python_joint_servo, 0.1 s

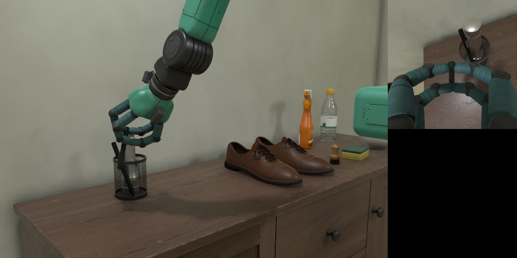R joints -40 51 107 -137 23 -83, 589 350 161, 65 19 -74, -11 -94 -33, 6, tips 19 -11 131, 18 10 131, -18 6 130, -18 -6 130. Torso joints 905. Camera -152 763 329, 76 -62 -17, -64 -77 -1
arm.servo_j([-0.691, 0.888, 1.861, -2.394, 0.408, -1.452])
arm.gripper.move(0.006)
arm.move_thumb(0.019, -0.011, 0.131)
arm.move_index(0.018, 0.010, 0.131)
arm.move_middle(-0.018, 0.006, 0.130)
arm.move_ring(-0.018, -0.006, 0.130)
torso.move(0.905)

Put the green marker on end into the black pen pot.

arm.servo_j([-0.670, 0.873, 1.914, -2.481, 0.520, -1.539])
arm.gripper.move(0.000)
arm.move_thumb(0.019, -0.008, 0.129)
arm.move_index(0.018, 0.004, 0.127)
arm.move_middle(-0.018, 0.002, 0.127)
arm.move_ring(-0.018, -0.002, 0.128)
